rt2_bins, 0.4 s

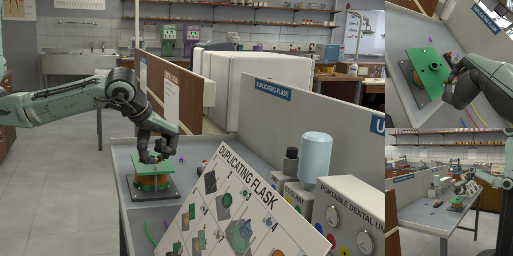R 276 -347 104, 0 -2 -100, 88 -47 1, 3, tips 23 39 128, 25 70 131, 8 54 76, -14 51 67. Base. Camera -638 -717 465, 93 28 -25, 29 -96 3

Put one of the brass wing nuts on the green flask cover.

0 128 128 125 128 128 128 255 128 128 128 128 128 128 128 128 128 128 128 128 128 128 128
